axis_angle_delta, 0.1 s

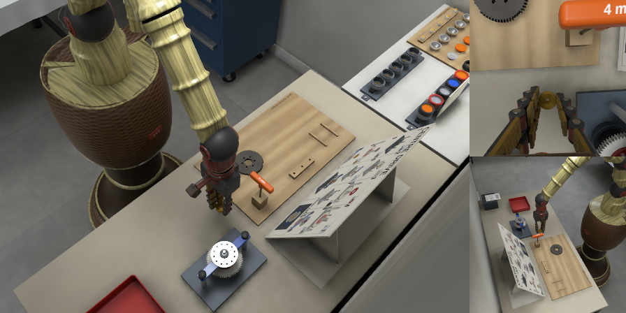R 576 -117 57, 0 -1 -100, 99 -15 0, 26. Base. Camera 908 -507 1039, -34 45 -83, 79 61 1

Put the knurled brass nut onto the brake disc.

position: 0.8 -0.9 4.4; rotation: 0.01 0.05 1.00 5.4; gripper: 0.1
